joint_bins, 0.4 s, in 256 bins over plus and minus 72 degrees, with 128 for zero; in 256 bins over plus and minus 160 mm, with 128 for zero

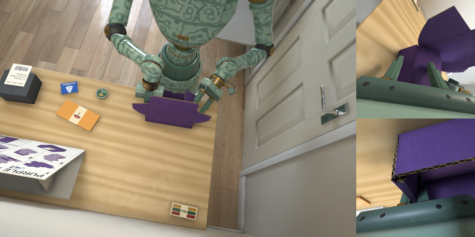R joints 41 13 -48 98 49 -109 -100, 533 -68 28, 48 4 -87, -9 100 0, 9. L joints 9 32 -30 125 18 -53 94, 491 140 82, 84 -35 -41, 6 -69 72, 56. Torso joints 338. Base. Camera 933 38 948, -40 3 -92, -21 97 13

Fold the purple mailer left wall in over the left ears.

128 128 128 128 128 128 128 10 147 121 116 124 146 82 122 130 128 128 128 128
